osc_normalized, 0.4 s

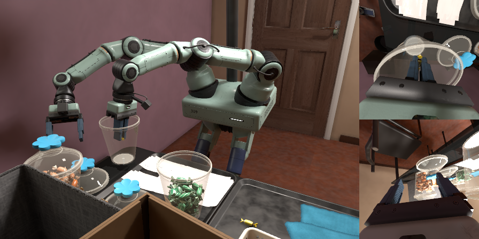R 606 -295 98, 54 54 -64, -71 70 -1, 86. L 494 -158 94, 15 -9 -98, 99 -3 15, 11. Camera 1146 466 522, -79 -47 -39, -51 86 -1

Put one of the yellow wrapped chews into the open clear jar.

[0.000, 0.000, 0.000, 0.000, 0.000, 0.000, -0.83, 0.000, 0.000, 0.000, 0.000, 0.000, 0.000, 0.38]
